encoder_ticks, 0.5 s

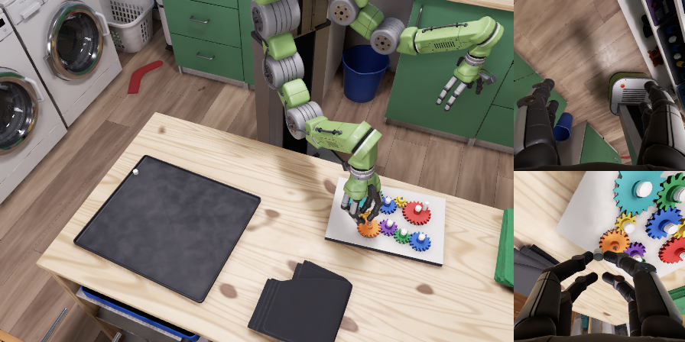R joints 5 17 27 84 118 150 29, 598 -247 108, 25 -3 -97, 11 99 0, 13, tips 18 -15 147, 18 14 146, -18 11 146, -18 -10 146. L joints 26 -35 89 63 71 -161 136, 398 350 97, 0 0 -100, 0 -100 0, 126, tips 18 74 147, 18 -74 147, -18 -74 147, -18 74 147. Torso joints 641. Base. Camera 1037 -808 1148, -55 30 -78, 52 85 -4
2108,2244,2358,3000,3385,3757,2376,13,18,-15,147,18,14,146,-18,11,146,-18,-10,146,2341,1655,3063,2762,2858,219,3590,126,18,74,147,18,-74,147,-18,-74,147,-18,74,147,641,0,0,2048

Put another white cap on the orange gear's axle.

2069,2299,2263,2985,3493,3626,2470,0,18,-13,146,18,11,146,-18,11,146,-18,-11,146,2341,1654,3063,2762,2859,218,3590,126,18,74,147,18,-74,147,-18,-74,147,-18,74,147,641,0,0,2048
